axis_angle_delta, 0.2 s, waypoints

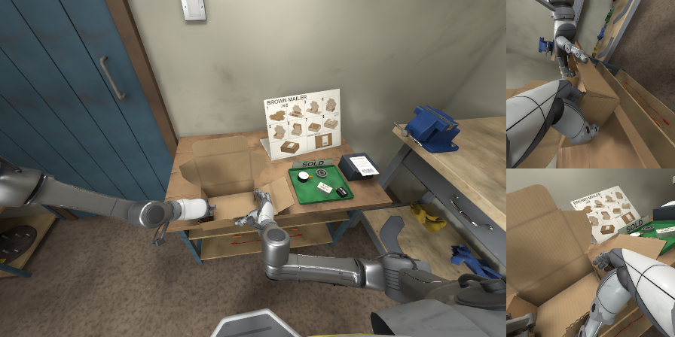R 523 -55 58, 57 59 -57, 73 -68 2, 104, tips 7 -23 126, 25 126 127, 6 126 127, -11 126 123. L 547 114 30, 54 -4 -84, 0 100 -4, 15, tips 16 -37 133, 26 -69 135, 7 -68 134, -12 -46 57. Base. Head -9 46. Camera 127 -15 673, 69 -11 -72, -16 -99 0

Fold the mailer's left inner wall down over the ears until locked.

right position: 0.2 0.1 -0.1; rotation: -0.19 0.98 0.06 0.2; gripper: 10.3; thumb: 0.0 0.0 0.0; index: 0.0 0.0 0.0; middle: 0.0 -0.1 -0.1; ring: 0.0 0.0 0.0
left position: -0.1 0.6 -2.0; rotation: 0.31 0.94 0.16 0.9; gripper: 0.0; thumb: 0.0 -0.7 -0.2; index: 0.0 0.5 -0.1; middle: 0.0 0.2 0.0; ring: 0.0 -0.1 0.4
base: 0.0 0.0 0.0
